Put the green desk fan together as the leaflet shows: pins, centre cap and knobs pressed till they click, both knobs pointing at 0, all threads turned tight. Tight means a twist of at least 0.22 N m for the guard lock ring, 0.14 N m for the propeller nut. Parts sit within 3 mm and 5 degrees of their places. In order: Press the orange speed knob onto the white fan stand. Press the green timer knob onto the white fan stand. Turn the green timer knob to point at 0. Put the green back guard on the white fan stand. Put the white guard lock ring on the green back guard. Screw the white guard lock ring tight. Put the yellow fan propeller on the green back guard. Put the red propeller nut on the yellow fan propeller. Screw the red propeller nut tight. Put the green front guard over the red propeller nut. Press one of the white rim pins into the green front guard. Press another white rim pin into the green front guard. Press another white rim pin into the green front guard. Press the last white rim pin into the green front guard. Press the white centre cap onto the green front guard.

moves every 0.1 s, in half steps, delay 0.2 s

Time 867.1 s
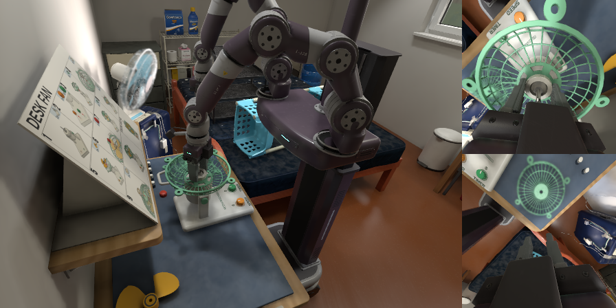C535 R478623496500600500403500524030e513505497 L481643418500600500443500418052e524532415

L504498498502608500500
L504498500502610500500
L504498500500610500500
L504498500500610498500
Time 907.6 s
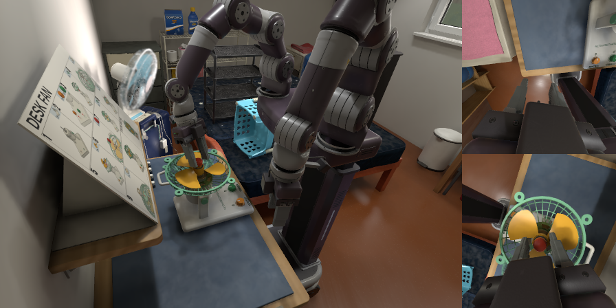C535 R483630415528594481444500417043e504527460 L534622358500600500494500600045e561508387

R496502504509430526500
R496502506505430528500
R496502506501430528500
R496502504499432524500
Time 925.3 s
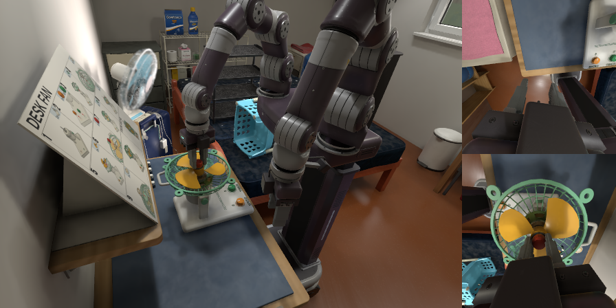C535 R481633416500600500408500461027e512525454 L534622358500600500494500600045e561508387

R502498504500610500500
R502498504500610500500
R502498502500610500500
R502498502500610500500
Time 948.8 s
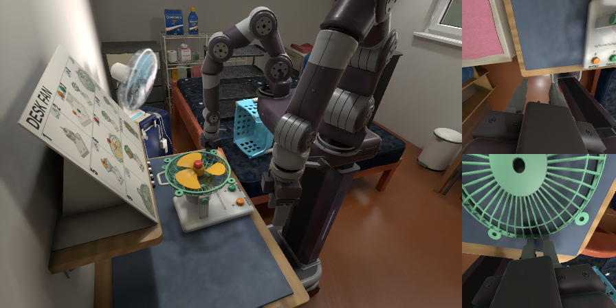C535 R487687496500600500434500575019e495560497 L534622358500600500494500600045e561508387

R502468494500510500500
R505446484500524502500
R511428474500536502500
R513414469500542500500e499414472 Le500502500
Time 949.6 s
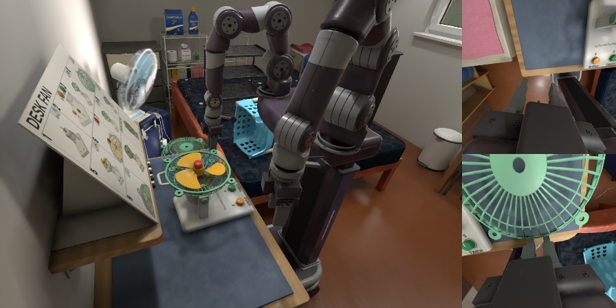C535 R489660486499600500470500595019e502534489 L534622358500600500494500600045e561508387

R502406458500530500500
R504410452498522500500
R504416444498516498500
R509428432498506498500
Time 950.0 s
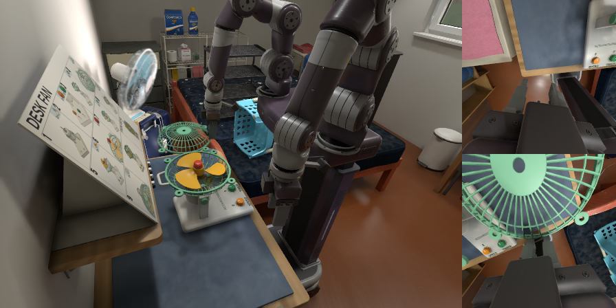C535 R489640477499600500492499600019e515518486 L534622358500600500494500600045e561508387

R515440423500496498500
R522452415500488498500
R530464409498482498500
R536474408496478500500
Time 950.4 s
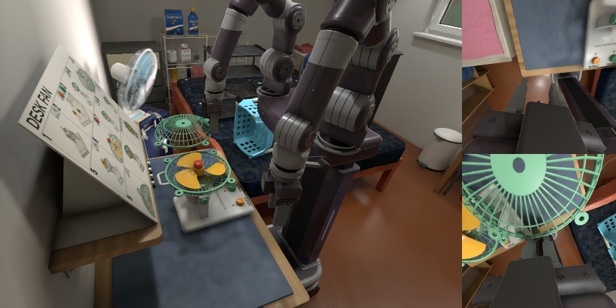C535 R492627461499600501491499600019e524511482 L534622358500600500494500600045e561508387

R540480408496476500500
R540486408498476498500
R540490410498476498500
R538498418498478500500
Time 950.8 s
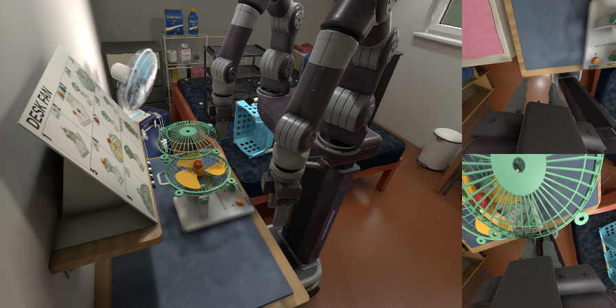C535 R500623443499600501477499597019e528510477 L534622358500600500494500600045e561508387

R531508433498482500500
R520522461498490500500
R507532486496496500500
R500534498
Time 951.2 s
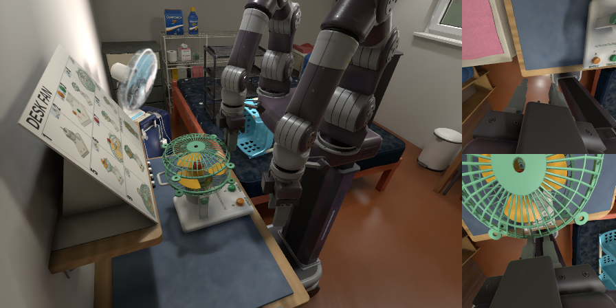C535 R507625427500600501463499593019e530514465 L534622358500600500494500600045e561508387

R500528502
R502514502
hold
hold
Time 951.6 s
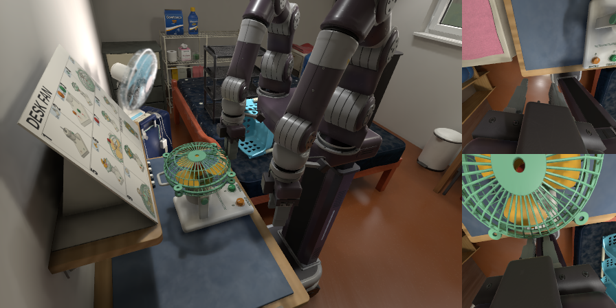C535 R507631426500600500462500593019e528517462 L534622358500600500494500600045e561508387

hold
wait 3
R500500504
R502504504
R502508504
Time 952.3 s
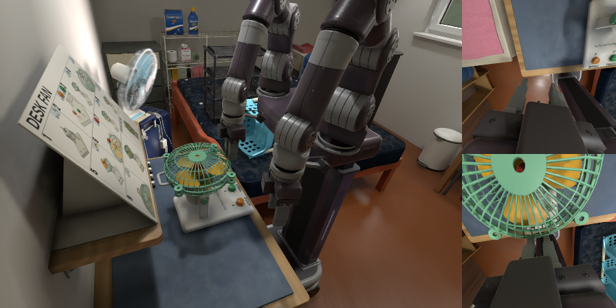C535 R507631426500600500462500593019e528517463 L534622358500600500494500600045e561508387

R502510502
R502510502
R500508502
R500508502
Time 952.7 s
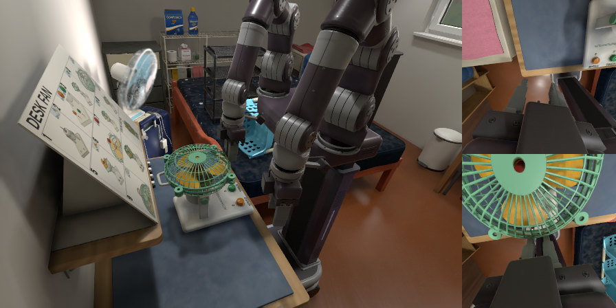C535 R508633426500600500462500593019e527518461 L534622358500600500494500600045e561508387

R502508502
R502508502
R502506504
R500504502
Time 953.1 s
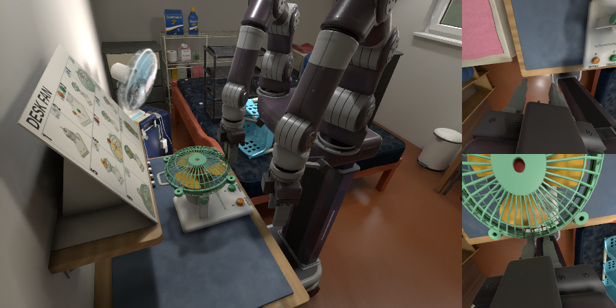C535 R508635426499600500462500593019e527520460 L534622358500600500494500600045e561508387

R500502502
R502502502
hold
R500498502
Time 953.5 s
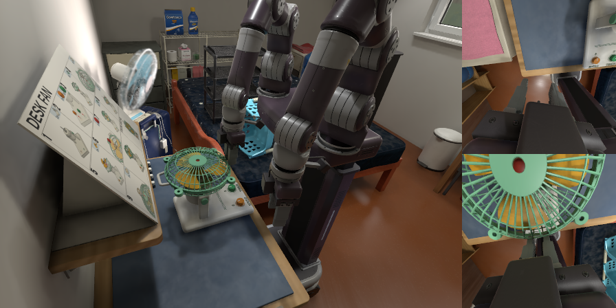C535 R507636426500600500462500593019e526520460 L534622358500600500494500600045e561508387

hold
hold
R502498502
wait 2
R502500502500500500510
R502500502500500500503
R502498504
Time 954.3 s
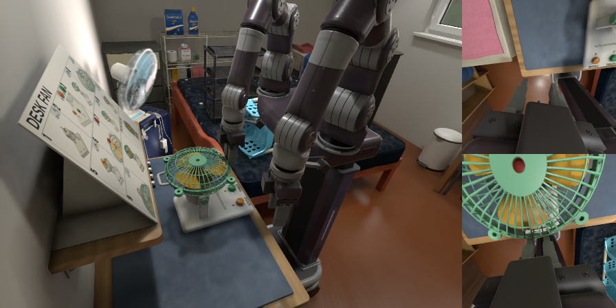C535 R507636426500600500462500593019e526520460 L534622358500600500494500600045e561508387

R504498504
R508496504
R512492507
R514490509
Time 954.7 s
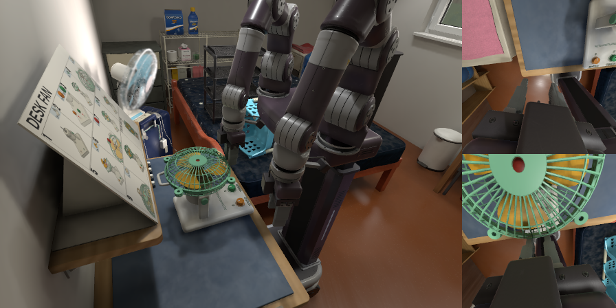C535 R508636426500600500462500593022e527520460 L534622358500600500494500600045e561508387

R510492506
hold
hold
R502500502
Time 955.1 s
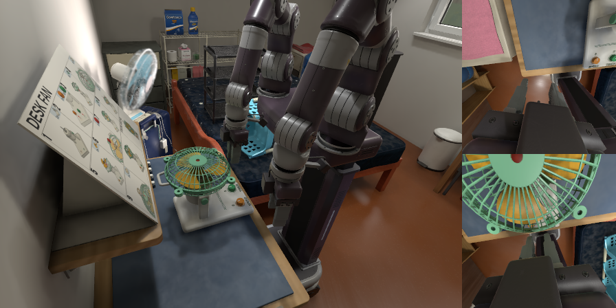C535 R510634427500600500462500593022e528518461 L534622358500600500494500600045e561508387

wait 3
R502498504
hold
hold
R500480504
R498460510500504500500
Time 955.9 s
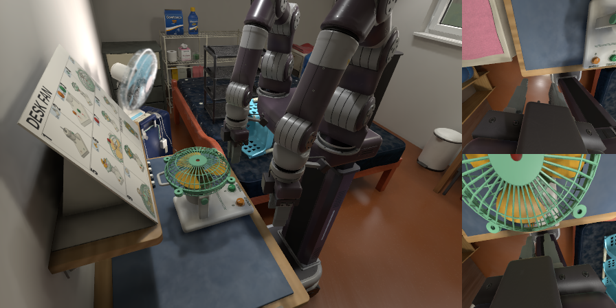C535 R510634428500600500462500593022e528518461 L534622358500600500494500600045e561508387

R487456527500510500500
R470466547500516500500
R443484568500526500500
R418500580502536500500
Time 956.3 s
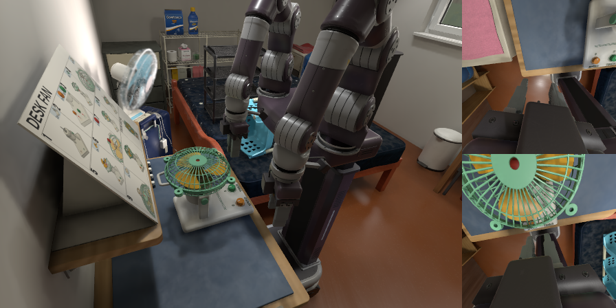C535 R509628430500600500465500594022e530514466 L534622358500600500494500600045e561508387

R402514580502544500500
R395524573502548500506
R389532567502550502500
R385536561502548502500
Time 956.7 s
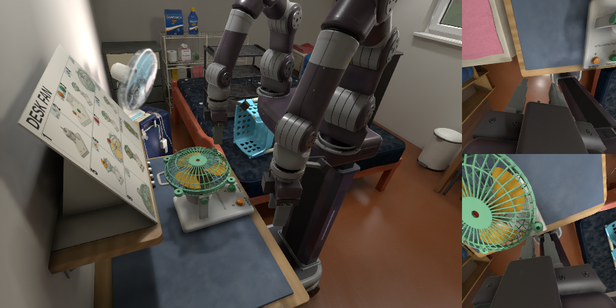C535 R492627445501600499490501599022e522513474 L534622358500600500494500600045e561508387

R384542553502544502500
R384546547502538502500
R384552541502526504500
R384558537502516504503
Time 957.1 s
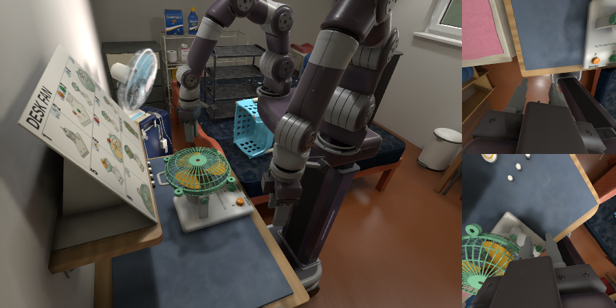C535 R468635458502600499524500597028e505522477 L534622358500600500494500600045e561508387

R387564531
R391572525
R403582518
R419588512
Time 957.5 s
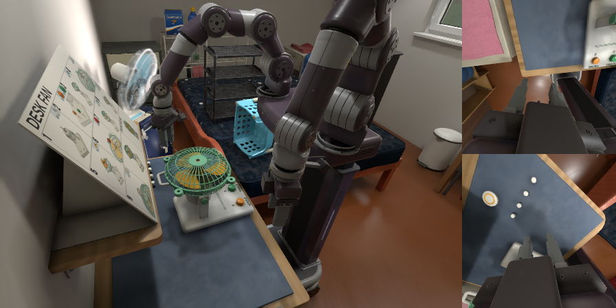C535 R443648465502600500537499593031e487539480 L534622358500600500494500600045e561508387

R444586510
R466576504
R482556503
R492538502
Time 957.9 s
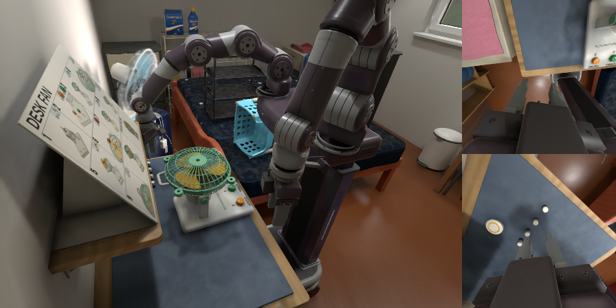C535 R426666468502600500537499593031e476563481 L534622358500600500494500600045e561508387

R500520500
hold
hold
hold
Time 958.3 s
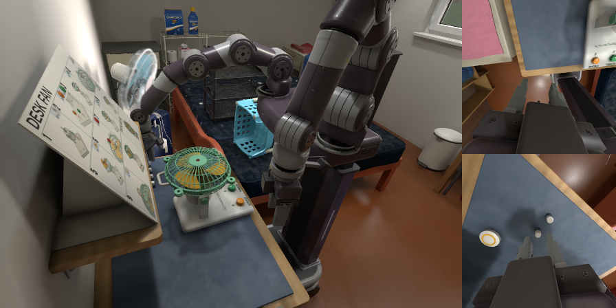C535 R423675469501600500537500593031e474572481 L534622358500600500494500600045e561508387

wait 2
R500496500
hold
R502498500
hold
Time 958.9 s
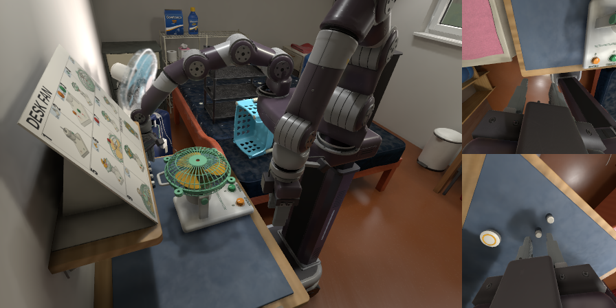C535 R423675468500600500537500593031e474572481 L534622358500600500494500600045e561508387

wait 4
R502516498
R504534498
R504540498
R502534500
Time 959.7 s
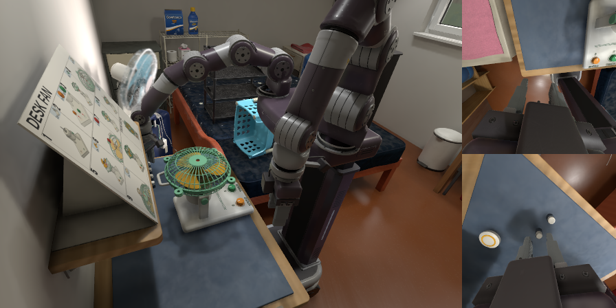C535 R423678468500600500537500593031e474573481 L534622358500600500494500600045e561508387

R502520500
hold
hold
R502498502500500500469
